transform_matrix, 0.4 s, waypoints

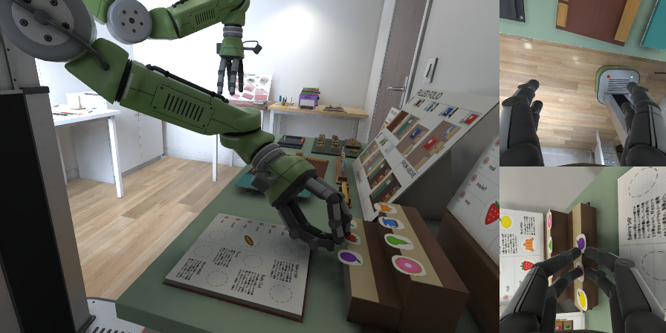R 613 -96 51, 70 -47 -53, -57 8 -82, 4, tips 18 -9 146, 18 10 146, -18 9 147, -18 -9 147. L 336 410 227, 0 0 -100, 0 -100 0, 126, tips 18 74 147, 18 -74 147, -18 -74 147, -18 74 147. Base. Camera 522 -475 284, -12 94 -33, 99 14 5
right matrix: -0.429 -0.567 0.703 0.613 -0.877 0.076 -0.474 -0.096 0.215 -0.820 -0.530 0.051; gripper: 0.004; thumb: 0.018 -0.009 0.146; index: 0.018 0.010 0.146; middle: -0.018 0.009 0.147; ring: -0.018 -0.009 0.147
left matrix: 1.000 -0.001 -0.002 0.336 -0.001 -1.000 0.000 0.410 -0.002 0.000 -1.000 0.227; gripper: 0.126; thumb: 0.018 0.074 0.147; index: 0.018 -0.074 0.147; middle: -0.018 -0.074 0.147; ring: -0.018 0.074 0.147
base: 0.000 0.000 0.000

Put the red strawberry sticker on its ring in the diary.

right matrix: -0.429 -0.567 0.703 0.614 -0.877 0.076 -0.474 -0.096 0.215 -0.820 -0.530 0.058; gripper: 0.000; thumb: 0.018 -0.004 0.145; index: 0.018 0.003 0.144; middle: -0.018 0.002 0.144; ring: -0.018 -0.002 0.144
left matrix: 1.000 -0.001 -0.001 0.336 -0.001 -1.000 0.001 0.410 -0.001 -0.001 -1.000 0.227
